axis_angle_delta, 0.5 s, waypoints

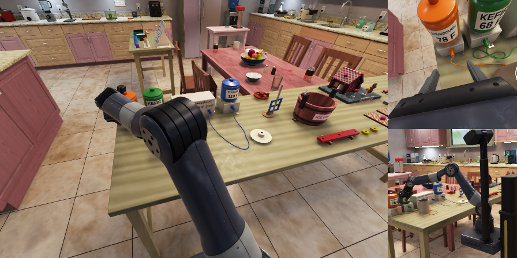R 680 279 144, 64 1 -77, 3 -100 1, 70. Base. Head -14 40. Camera 24 134 588, 74 -19 -64, -24 -97 0

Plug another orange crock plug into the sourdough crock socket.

done
